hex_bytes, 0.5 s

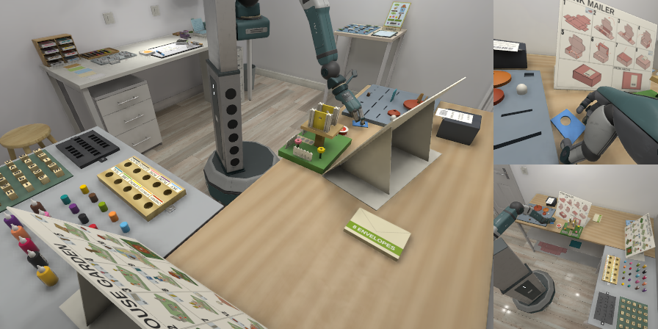R 457 540 975, 46 89 5, 11 0 -99, 36, tips 15 12 115, 15 82 116, 7 44 73. Base. Camera 1357, -1 62 79, 100 2 0

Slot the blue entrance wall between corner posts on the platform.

7A080589A7EB837834AD48008198017FC7DA7FA7FD8027B9800800800
